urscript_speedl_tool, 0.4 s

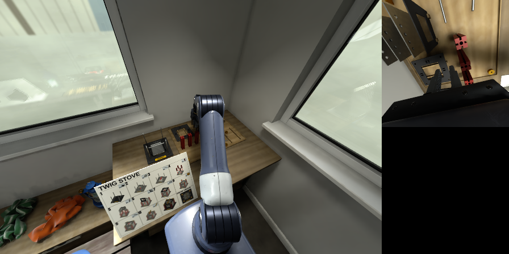R 34 652 712, -11 99 6, 42 10 -90, 22. Base. Camera 813, 0 69 73, 100 0 0

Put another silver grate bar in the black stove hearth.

speedl(in_tool([0.226, 0.023, -0.023, -0.01, 0.07, -0.01]), a=5)
rq_move(204)
set_base([0.000, 0.000, 0.000])
